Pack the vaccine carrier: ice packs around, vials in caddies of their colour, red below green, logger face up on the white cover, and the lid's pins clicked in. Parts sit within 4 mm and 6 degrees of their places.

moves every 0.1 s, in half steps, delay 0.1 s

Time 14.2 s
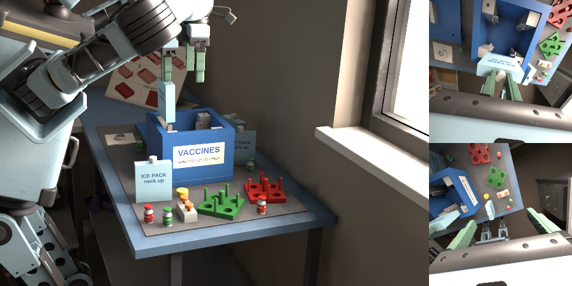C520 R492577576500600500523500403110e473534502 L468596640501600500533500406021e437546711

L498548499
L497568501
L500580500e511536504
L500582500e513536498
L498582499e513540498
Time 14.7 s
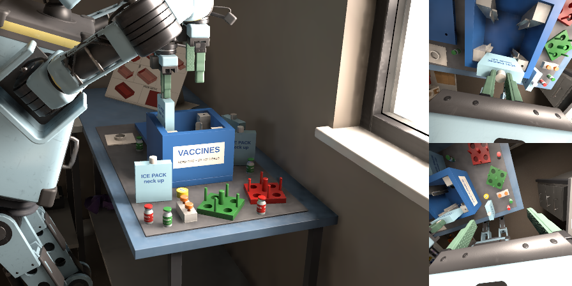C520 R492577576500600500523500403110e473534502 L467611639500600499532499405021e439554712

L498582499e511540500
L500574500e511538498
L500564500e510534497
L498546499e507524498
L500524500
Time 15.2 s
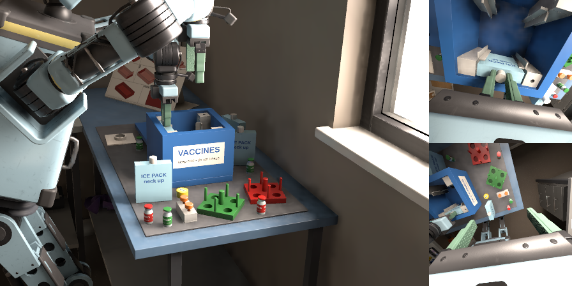C520 R492577576500600500523500403110e473534502 L467633639500600500532500405021e443565712

L497512501
hold
hold
hold
R495510477500504500500 L500500500499500502515
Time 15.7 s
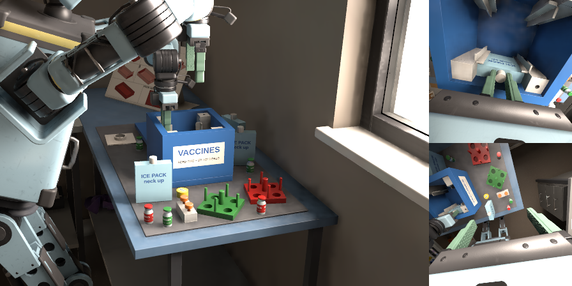C520 R492577575500600500523500403110e473534502 L467636639500600500532500405021e443566712

R490520452500506500500 L500496500
R484528426500510500500 L499480497
R481532412500512500500e463534421 L501458498
R481534406500514500500e454540415 L499432496500504500500
R481536406500514500500e451550418 L499414491501510498500
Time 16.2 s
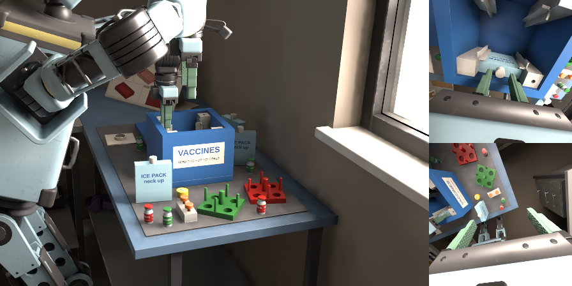C520 R488583558500600500515500401110e467540488 L467630639499600499532499405036e442564712

R479538405500512500500e445556423 L499416480502520501500
R481536406500512500500 L498428470502530501500
R481534406498514499500 L498450465500536500500
R481534410497512501500 L496472464500536500500
R483528428499510502500 L496490464500536500500
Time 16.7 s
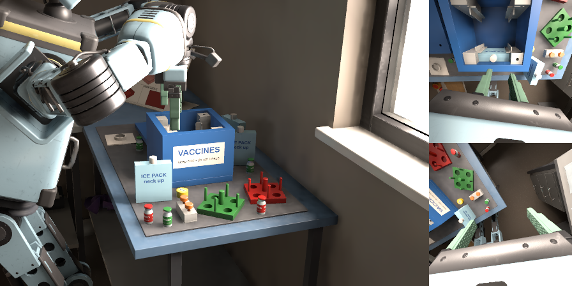C520 R483594532501600500503500400110e452557467 L467611632500600500507500400036e443554707

R489520447500508500500 L496498463500538500500
R495512473 L498506465500538500500
R499504491 L498510465500536500503
L498514465500536500500e519506471
L496516464500536500500e519504466
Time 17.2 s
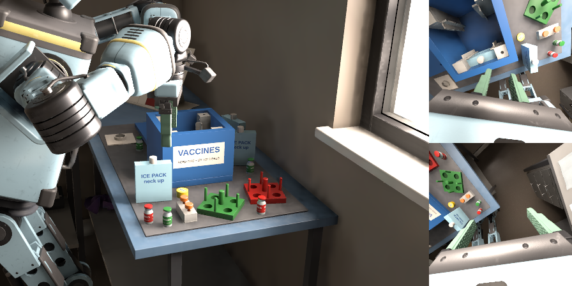C520 R481597523500600500498500400110e442567460 L466612622500600500472500404039e449555699

L496520463500536500500
L496524463498536499500
L496524464498536499500
L496524464500536500500
L496524463500538500500
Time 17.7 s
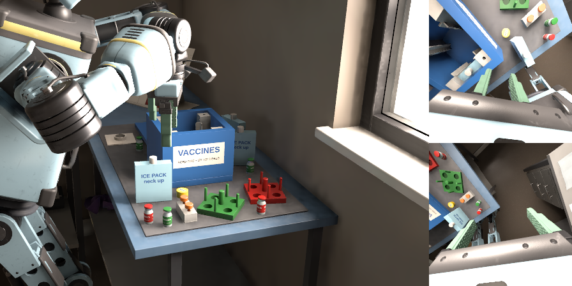C520 R481597523500600500498500400110e443566460 L464618612500600500441500420039e454558690

L496524463500538500500
L498526465500536500500
L498526465500536500503
L496526464498536499500
L496526463498536499500e511512464
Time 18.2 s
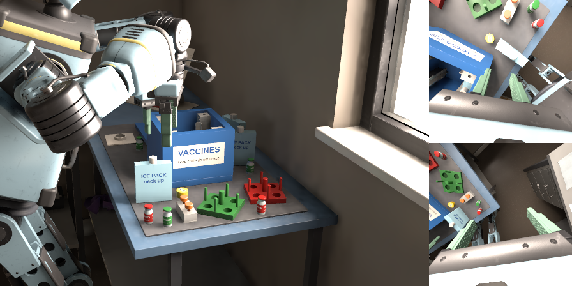C520 R481597523500600500498500400110e443566460 L464625602500600500416500446042e459564680

L496528463500536500500
L496530464501536498500
L496530471501530498500
L499526480500522500500
L500514489
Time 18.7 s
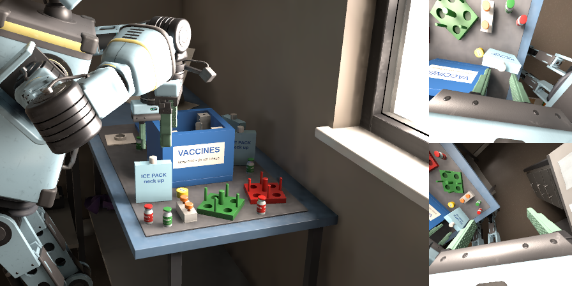C520 R481597523500600500498500400110e443566460 L463633593500600500403500474042e462568670

L499504496498502499500
L500500500
L499500502500500500500
L500502500
L501518498
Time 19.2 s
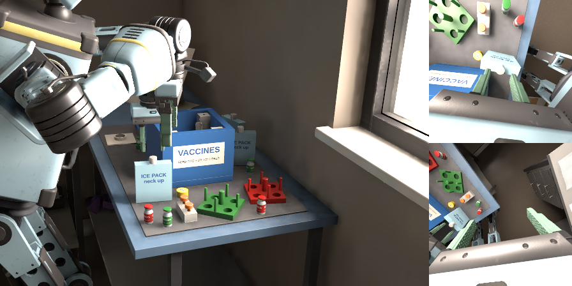C520 R481597523500600500498500400110e443567460 L462634592500600500403500477042e462569669

L500536500
L500538500
L500530500
L500516500
hold
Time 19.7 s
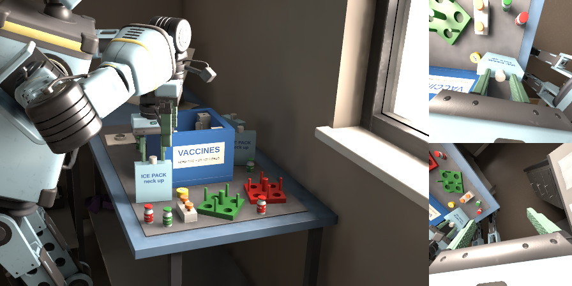C520 R481597523500600500498500400110e443567460 L463642592500600500403500477042e462574668

hold
L500500500500502500468
hold
hold
hold
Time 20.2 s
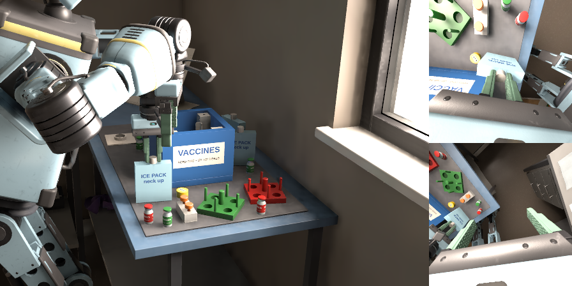C520 R481597523500600500498500400110e443567460 L463642592500600500402500478022e462574669

L500496500
L500472500
L500440500e496462505
L500412500e494446506
L502394501e493442508
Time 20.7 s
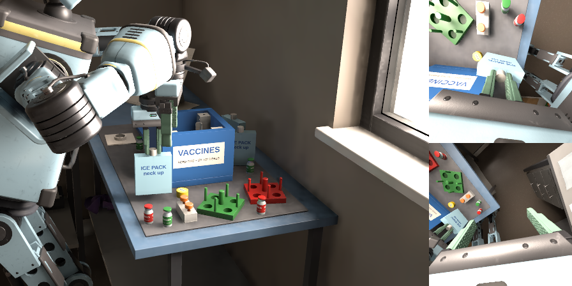C520 R481597523500600500498500400110e443566460 L463633592500600500402500478021e462571669

L505390504500498500500e491442507
L509390510e488446515
L514394520498498499500e484448520
L523400532e482450526
L536414547500496500500
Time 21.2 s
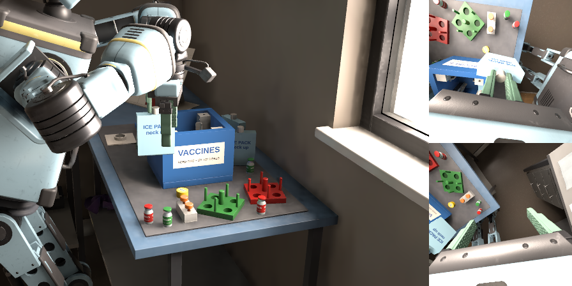C520 R481597523500600500498500400110e443566460 L465604595500600499403500477021e459555672

L549434560500494500500
L558460574500492500500
L564486583500492500500
L567502586500492500500
L564508583501494498500
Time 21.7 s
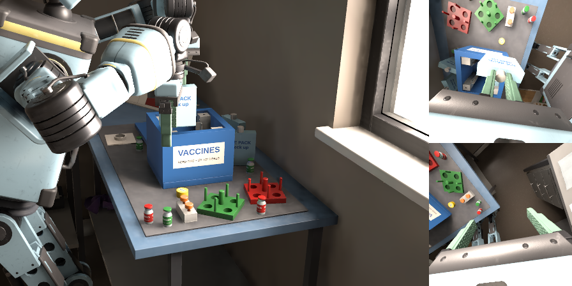C520 R481597523500600500498500400110e443566460 L480592614500600499404499471021e454551685

L552514568501494498500e489514536
L536518547e491508524
L519512524500498500500
hold
hold
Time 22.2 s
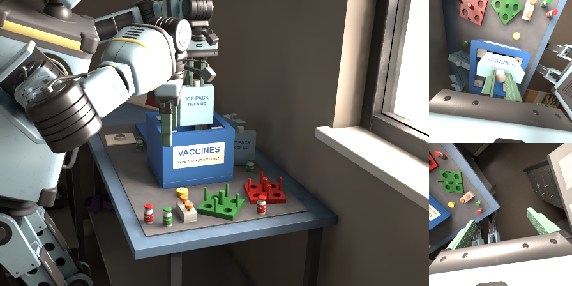C520 R481597523500600500498500400110e443566460 L491596628500600499406500467021e452555694

L499498497
hold
hold
L500512500
L503528499502502501500
L503550499
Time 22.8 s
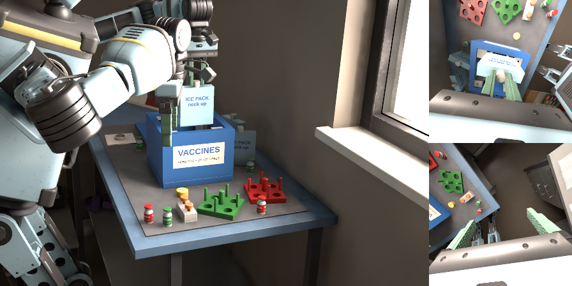C520 R481597523500600500498500400110e443566460 L490597628500600499406500467021e452555694

L500570500
L499582502
L499582502e504538506
L500582500e503538503
L498582499e504540501
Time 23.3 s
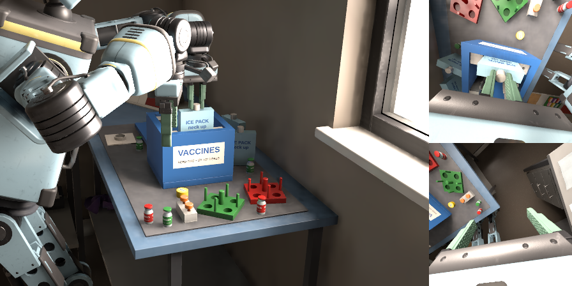C520 R481597523500600500498500400110e443566460 L491616628500600500405500468021e453565696

L498576499
L500564500
L500544500
L498526499
L498512499
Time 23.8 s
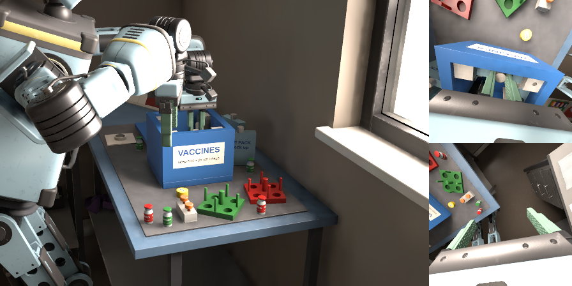C520 R481597523500600500498500400110e443566460 L491635628500600500405500468021e454575696

hold
hold
L500498500
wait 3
L500500500500500500515
hold
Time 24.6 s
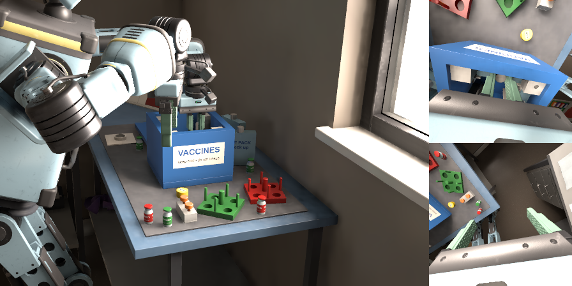C520 R481597523500600500498500400110e443566460 L491636628500600500405500468021e454576696

hold
hold
hold
L500486500
L502466501
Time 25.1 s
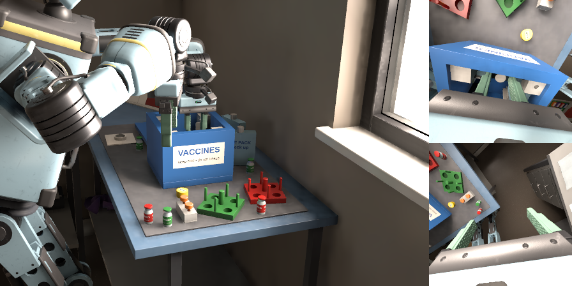C520 R481597523500600500498500400110e443566460 L491636628500600500405500468036e454576696

L509446510500502500500
L522436523500506500503
L543444541500512500500
L560462558500516500500
L571482568500518500500e495490507
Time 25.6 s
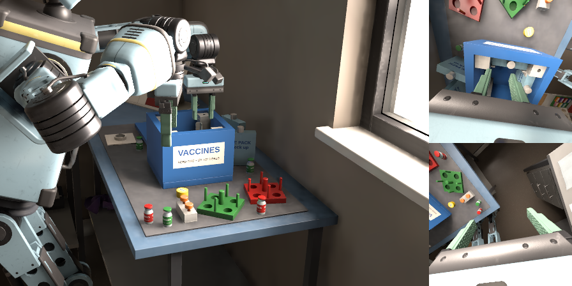C520 R480597523500600500498500400110e443566460 L498622634500600500403500474039e453570697

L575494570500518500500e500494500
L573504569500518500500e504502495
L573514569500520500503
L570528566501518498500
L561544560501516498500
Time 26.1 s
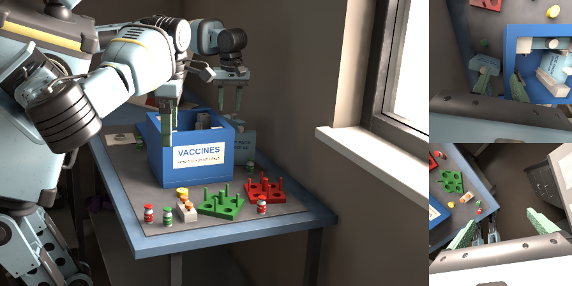C520 R481597523500600500498500400110e443566460 L518622653499600499400499492042e453570697

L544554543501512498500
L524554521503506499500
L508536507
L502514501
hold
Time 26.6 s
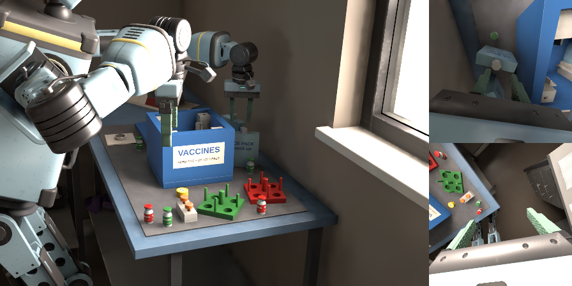C520 R481597523500600500498500400110e443566460 L526634661500600500400500499042e455577693

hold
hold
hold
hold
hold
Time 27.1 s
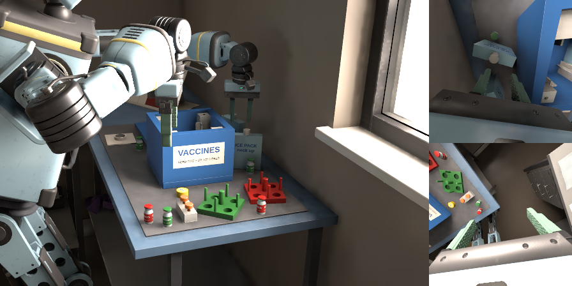C520 R481597523500600500498500400110e443566460 L526634661500600500400500499042e455577693

L488482515
L474464535498496499500
L457460559498492499500e460474569
L444470578499490502500e448478579
L438478588500488500500e440486583
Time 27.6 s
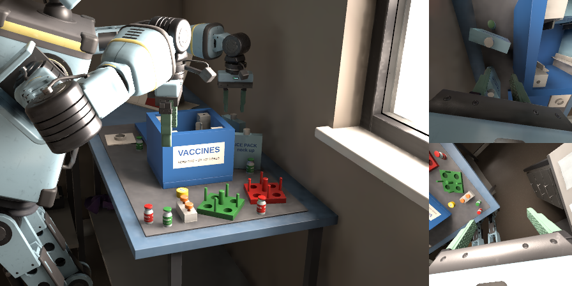C520 R481597523500600500498500400110e443566460 L519627671501600500400501495042e450574702

L437486588500488500500e433494580
L434486589499490502500e429494574
L437488586499490502500
L449492571499490502500
L461494554500492500500
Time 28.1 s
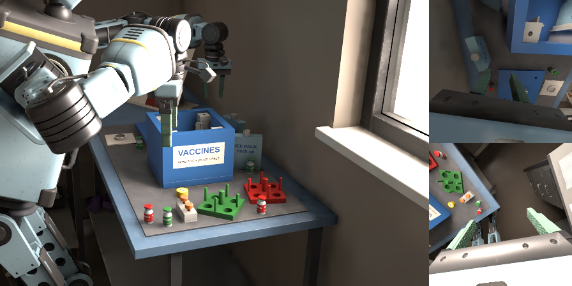C520 R480597523500600500498500400110e443567460 L502623695500600499401500484042e432572723

L479498529
hold
hold
hold
hold
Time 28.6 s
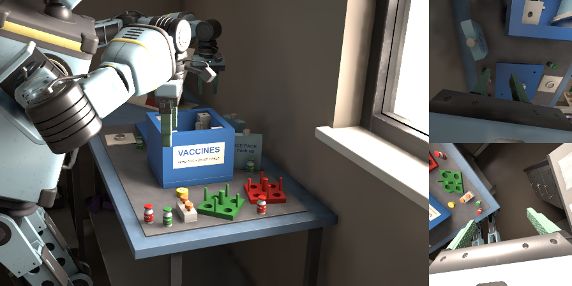C520 R481597523500600500498500400110e443567460 L498623700501600499402500482042e425572728

hold
B501498495
B504491482
B508483466
B511476452
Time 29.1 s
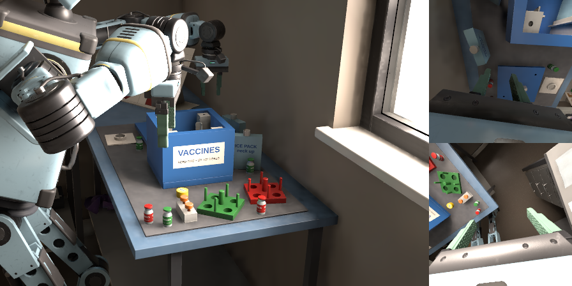C520 R479597518500600500495500400110e441566457 L503623695501600499401500485042e429572726

B513472444
B513472444
B511476452
B508484466
L496500505500500500500 B503493484
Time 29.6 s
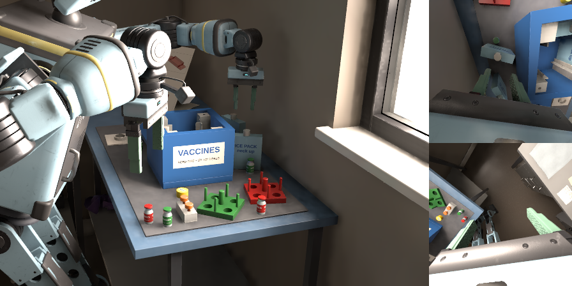C520 R472598487500600501475501403110e422567437 L530623656500600500400500505042e463572702

hold
hold
hold
hold
hold
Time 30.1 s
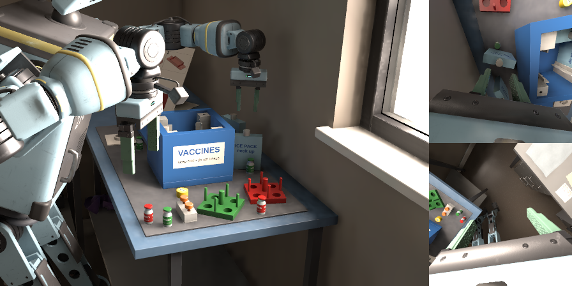C520 R471597486500600500474500403110e419567434 L530623654500600500400500506042e467572698

hold
hold
hold
hold
L503510499
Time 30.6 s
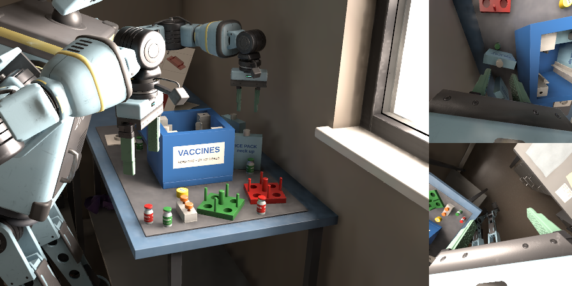C520 R471597486500600500474500403110e419567434 L531623654500600500400500506042e467572698

L504524499
L502540501
L502550501
L500556500
L501556498
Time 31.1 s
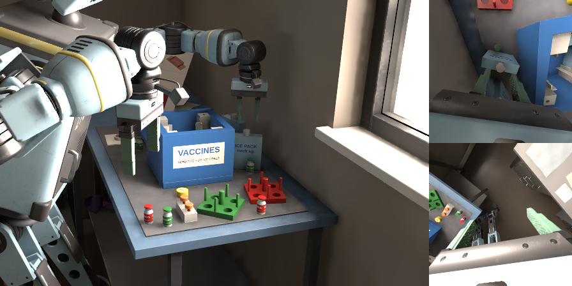C520 R471597486500600500474500403110e419567434 L531632654500600500400500506042e468575698

L500548500
L500536500
L500518500
L498506499
L500500500
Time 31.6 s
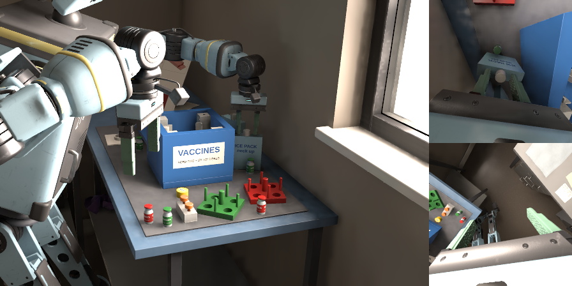C520 R471597486500600500474500403110e419567434 L531642654500600500400500506042e468580698

L500500500500500500468
hold
hold
hold
L500496500
L500474500e499482502
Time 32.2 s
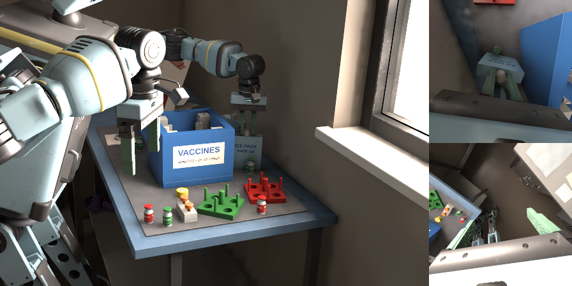C520 R471597486500600500474500403110e419567434 L531642654500600499400500506021e468581698

L500446500
L501418498
L501400498
L500394500
L500396500e499454496
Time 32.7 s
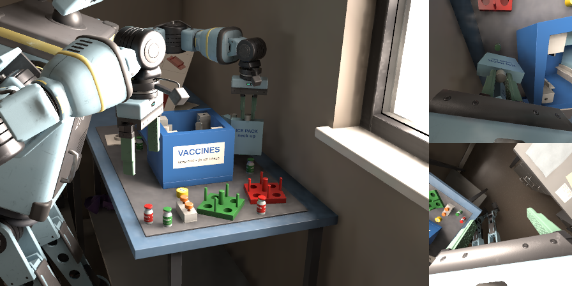C520 R471597486500600500474500403110e419567434 L531626654500600500400500506021e468574698

L496396499500504500500e501452492
L492396497500510500500e499452491
L486400497501518498500
L477410498501526498500
L473428499500530500500e489466502
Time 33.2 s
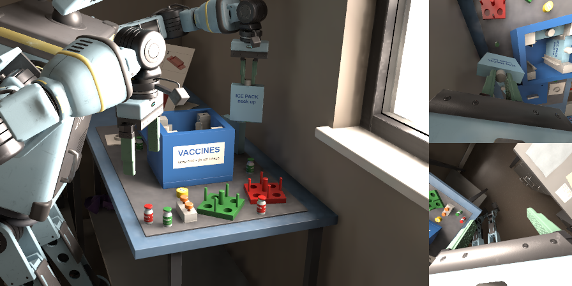C520 R471597486500600500474500403110e419566434 L529598653500600500401500514021e467561696

L471454498500534500500e482468508
L470474495500536500500e483480511
L469486497500534500500e484492514
L469494497500534500500
L471502498500536500500
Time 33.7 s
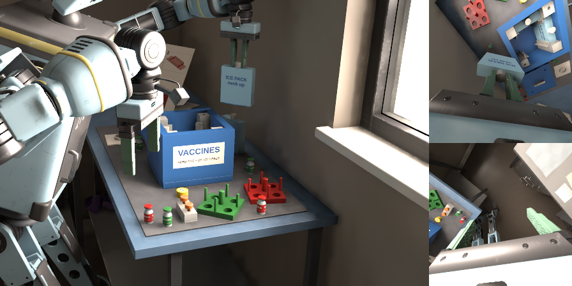C520 R471597486500600500474500403110e419567434 L521586653500600500410500545021e463555698

L470508495499536502500
L470510495500534500500
L469510497500534500500
L469512497500536500500
L469512497500536500500
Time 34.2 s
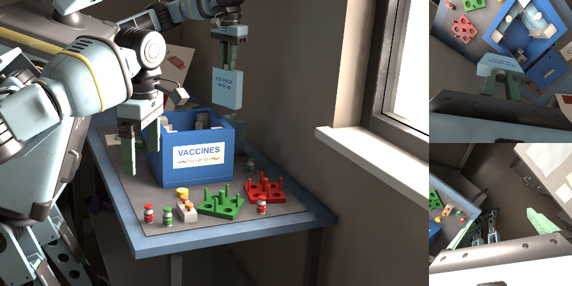C520 R471597486500600500474500403110e419567434 L513588652500600500430500572021e460558703

L469514497500534500500
L469516497499534502500e484508515
L472516496499534502500e484504514
L478518496500528500500
L484518498500520500500
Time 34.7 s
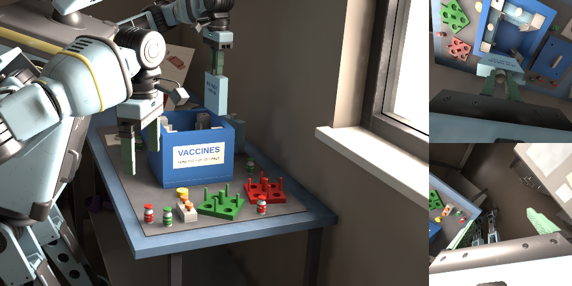C520 R471597486500600500474500403110e419566434 L505593651500600499458500591021e455560707

L490512498500510500500
hold
hold
hold
L501510503
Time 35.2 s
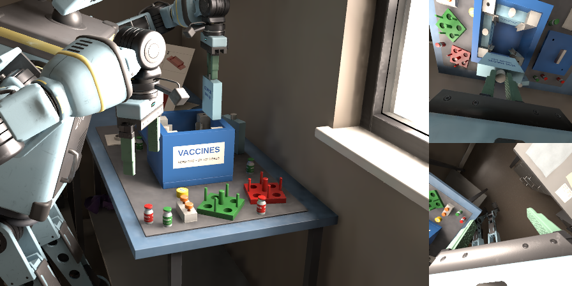C520 R471597486500600500474500403110e419566434 L502596651500600500467500594021e454562708

L501526504500502500500
L499548504
L499568502
L500580500
L500582500e495526507
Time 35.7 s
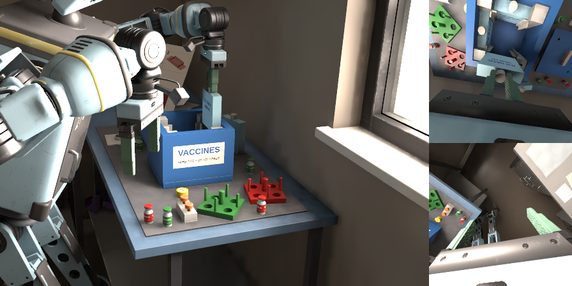C520 R471597486500600500474500403110e419566434 L502609651500600500468500595021e453566710

L500582500e496524505
L498582499e499528502
L498574499e499526502
L500564500
L500544500
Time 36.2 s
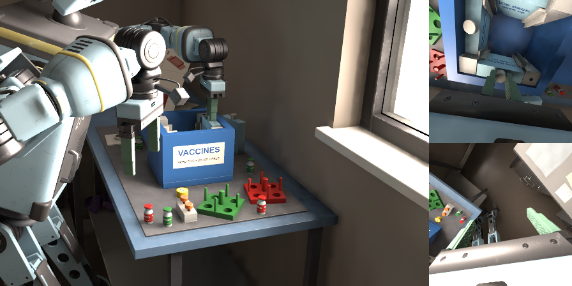C520 R471597486500600500474500403110e419567434 L502631651500600500468500595021e453574711

L498526499
L498510499
L500502500
hold
hold
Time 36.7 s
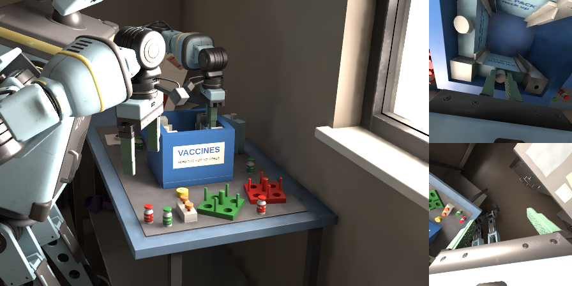C520 R471597486500600500474500403110e419567434 L502636651500600500468500595021e453577711

L500502500501500498515
hold
hold
hold
L500496500
